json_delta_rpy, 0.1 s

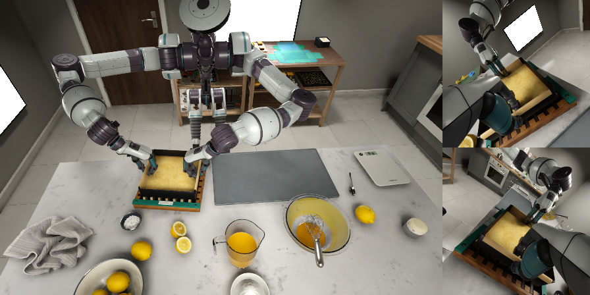R 672 -302 85, 5 1 -100, 17 98 2, 2, tips 21 50 152, 30 72 154, 6 72 154. L 712 -77 86, 4 -1 -100, 18 98 0, 2, tips 22 -45 153, 32 -67 154, 6 -67 153. Base. Camera 1417 -45 913, -72 7 -70, 10 100 0

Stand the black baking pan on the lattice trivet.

{"right": {"grip": 0.13, "thumb": {"thumb_x": -0.1, "thumb_y": -8.2, "thumb_z": -0.1}, "index": {"index_x": 0.0, "index_y": 5.4, "index_z": 0.0}, "middle": {"middle_x": 0.0, "middle_y": 4.3, "middle_z": 0.0}}, "left": {"grip": 0.11, "thumb": {"thumb_x": -0.1, "thumb_y": 4.2, "thumb_z": -0.1}, "index": {"index_x": -0.7, "index_y": -5.2, "index_z": 0.0}, "middle": {"middle_x": 0.0, "middle_y": -5.3, "middle_z": 0.0}}}
